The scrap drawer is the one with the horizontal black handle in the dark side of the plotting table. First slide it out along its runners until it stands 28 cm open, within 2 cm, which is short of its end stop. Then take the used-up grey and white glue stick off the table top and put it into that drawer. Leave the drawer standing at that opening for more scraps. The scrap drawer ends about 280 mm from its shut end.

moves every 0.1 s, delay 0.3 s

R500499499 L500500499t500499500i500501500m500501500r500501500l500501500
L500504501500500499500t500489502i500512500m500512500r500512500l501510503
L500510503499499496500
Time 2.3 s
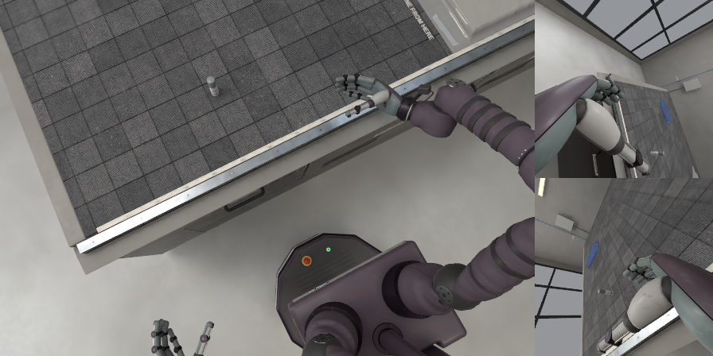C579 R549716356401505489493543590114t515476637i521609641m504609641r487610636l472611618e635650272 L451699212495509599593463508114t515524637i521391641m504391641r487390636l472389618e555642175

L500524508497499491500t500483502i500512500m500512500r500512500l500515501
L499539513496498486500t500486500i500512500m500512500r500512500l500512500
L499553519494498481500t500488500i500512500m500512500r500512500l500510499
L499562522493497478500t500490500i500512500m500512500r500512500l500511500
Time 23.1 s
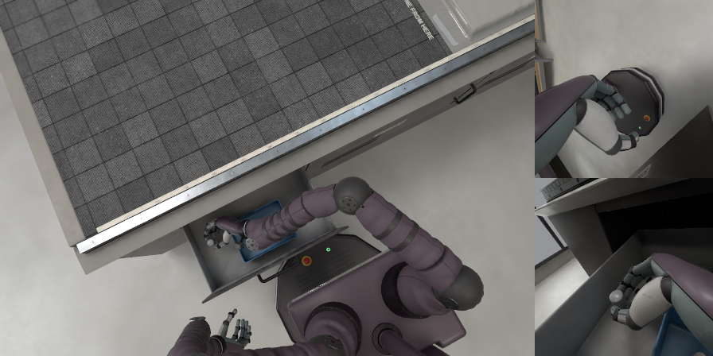C579 R446820258444565448432501573019t516525639i521559640m505558639r488554636l473557621e553717288 L472813193530571564469444577034t515483639i521433641m504433641r488433636l473430621e467669194

Rt501510498i499493498m500496499
R501499499t500504499i500497499m500498499
Rt500499500i500501500m500501500r500501500l500501500
Rt500497500i500503500m500503500r500503500l500503500
Rt500496500i500505500m500505500r500505500l500505500
Rt500489500i500512500m500512500r500513500l500512500
Ri500510500m500510501
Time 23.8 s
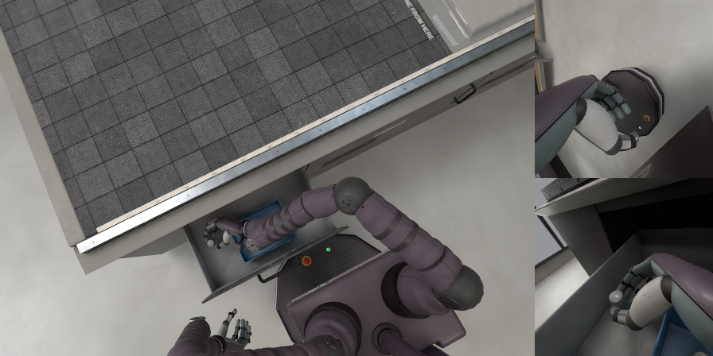C579 R446820258444565448432501573023t516523639i521560640m505560639r488555636l473558621e553717288 L472813193530571564469444577034t515483639i521433641m504433641r488433636l473430621e467669194

Rt500493500r500511500l500510500
Rr500506500l500507500
Rr500504500
hold
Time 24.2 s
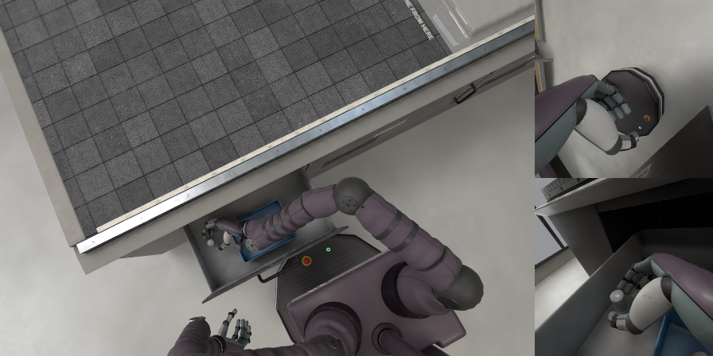C579 R446820258444565448432501573043t516513639i521571640m504571640r487567636l473569621e553717288 L472813193530571564469444577034t515483639i521433641m504433641r488433636l473430621e467669194

R504495502
R508490506
R516479511
R522468514
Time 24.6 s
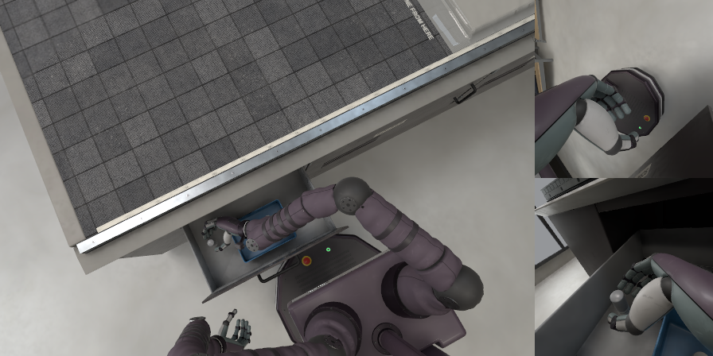C579 R446820258444565448432501573045t515512639i521572640m504571640r487572636l473575621e553717288 L472813193530571564469444577034t515483639i521433641m504433641r488433636l473430621e467669194

R521456503
R514448487
R506443472
R500441468
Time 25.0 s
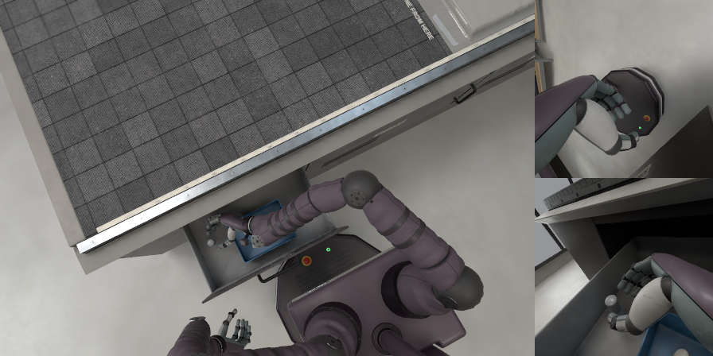C579 R451812262444565448432501574045t515512639i521572640m504571640r487572636l473575621e557711291 L472813193530571564469444577034t515483639i521433641m504433641r488433636l473430621e467669194

R497438472
R494436477
R492435483
R491436488
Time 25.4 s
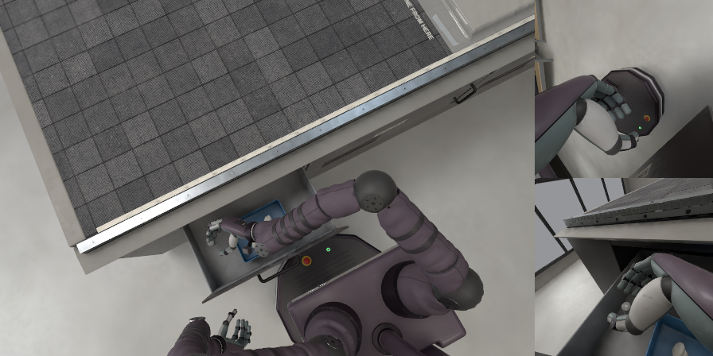C579 R454793254444565448432501574045t515512639i521572640m504571640r487572636l473575621e560694287 L472813193530571564469444577034t515483639i521433641m504433641r488433636l473430621e467669194

R491442492
R493450494
R495464495
R497475497
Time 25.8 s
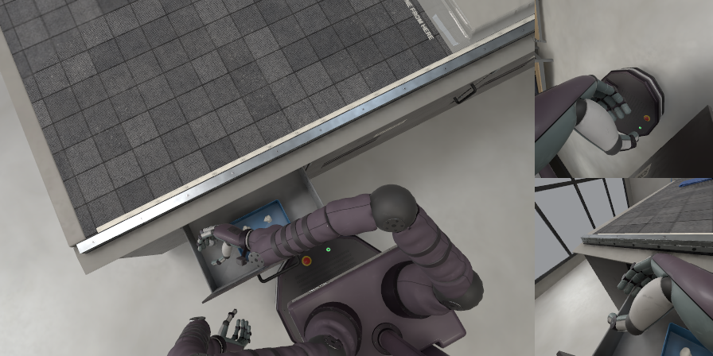C579 R450769248444564448432501574045t516512639i521572640m504571640r487572636l473575621e564672273 L472813193530571564469444577034t515483639i521433641m504433641r488433636l473430621e467669194

R499487498
hold
hold
hold
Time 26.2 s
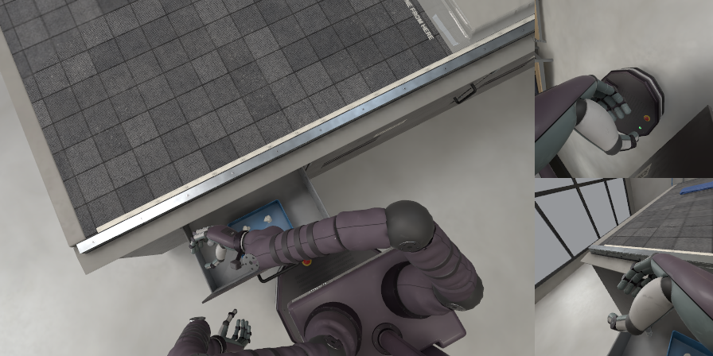C579 R449759246444565448432501573045t516512639i521572640m504571640r487572636l473575621e566665266 L472813193530571564469444577034t515483639i521433641m504433641r488433636l473430621e467669194

hold
hold
hold
hold
